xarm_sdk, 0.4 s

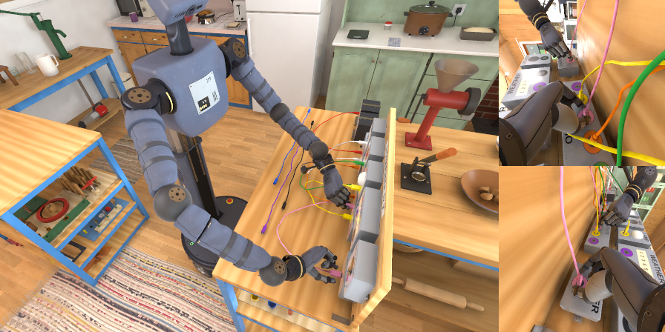R 726 -209 914, 81 18 -56, -21 98 1, 15, tips 15 26 124, 15 69 125, 6 43 74, -10 40 66, -22 39 60. L 675 52 920, 79 11 -61, -19 98 -7, 4, tips 17 -33 124, 17 -58 126, 7 -45 63, -10 -43 56, -22 -41 51. Base. Camera 743 -581 1691, -44 56 -70, 82 56 -7
right.set_servo_cartesian([725.9, -209.3, 914.3, 179.2, 56.0, -168.3])
right.set_gripper_position(135)
right.move_thumb(15.5, 25.7, 124.1)
right.move_index(15.1, 68.9, 125.0)
right.move_middle(6.4, 43.1, 74.1)
right.move_ring(-10.0, 40.5, 65.6)
right.move_little(-21.6, 38.9, 59.6)
left.set_servo_cartesian([675.3, 51.9, 920.5, -173.4, 52.1, -164.0])
left.set_gripper_position(31)
left.move_thumb(17.1, -33.3, 124.0)
left.move_index(16.7, -58.4, 125.8)
left.move_middle(6.7, -45.3, 63.0)
left.move_ring(-10.3, -42.9, 56.0)
left.move_little(-22.0, -41.5, 51.2)
base.move(0.0, 0.0, 0.0)

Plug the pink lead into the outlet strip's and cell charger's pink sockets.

right.set_servo_cartesian([723.4, -209.4, 911.0, 180.0, 57.1, -167.9])
right.set_gripper_position(138)
right.move_thumb(15.4, 25.6, 124.1)
right.move_index(14.9, 68.5, 125.0)
right.move_middle(6.3, 43.2, 74.0)
right.move_ring(-10.0, 40.5, 65.7)
right.move_little(-21.4, 38.9, 59.6)
left.set_servo_cartesian([685.8, 57.0, 917.8, -173.8, 52.2, -163.9])
left.set_gripper_position(0)
left.move_thumb(19.0, -64.4, 110.3)
left.move_index(22.1, -27.8, 110.3)
left.move_middle(6.7, -45.4, 63.0)
left.move_ring(-10.4, -43.0, 55.6)
left.move_little(-21.4, -40.7, 51.4)
